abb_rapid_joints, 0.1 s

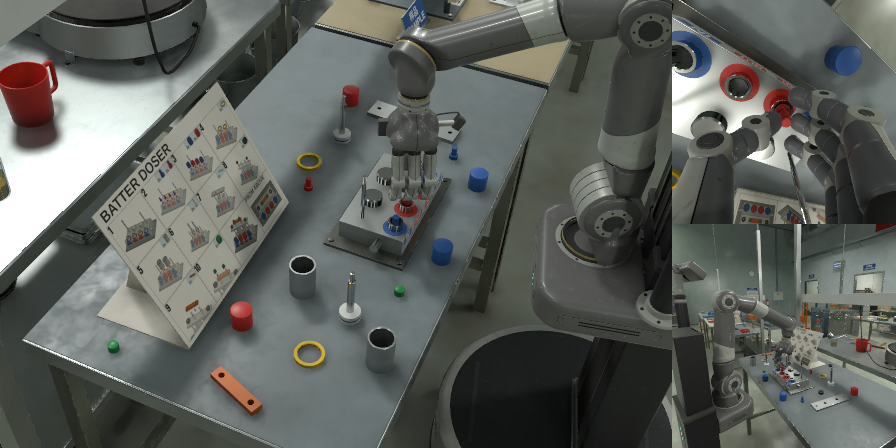R joints -11 -2 -15 120 -13 78 -138, 437 8 925, -5 15 -99, -30 94 16, 8, tips 0 -14 175, 30 13 177, 0 17 178, -30 12 177. Torso joints 574. Base. Camera 352 1274 2017, 13 -71 -69, -98 -20 3
MoveAbsJ [-10.6,-2.1,-15.2,119.9,-13.3,77.9,-138.0], vmax, fine, tool0;
g_MoveTo 8.0;
Set_thumb [0.0,-14.4,175.0];
Set_index [30.3,13.0,177.0];
Set_middle [0.0,16.9,178.1];
Set_ring [-30.3,12.0,176.5];
Set_torso [573.5];
Set_base [0.0,0.0,0.0];

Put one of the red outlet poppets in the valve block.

MoveAbsJ [-10.5,-1.8,-15.2,120.5,-12.7,76.6,-137.9], vmax, fine, tool0;
g_MoveTo 0.0;
Set_thumb [0.0,-10.2,173.0];
Set_index [30.3,13.7,176.2];
Set_middle [0.0,10.6,176.0];
Set_ring [-30.3,11.6,176.5];
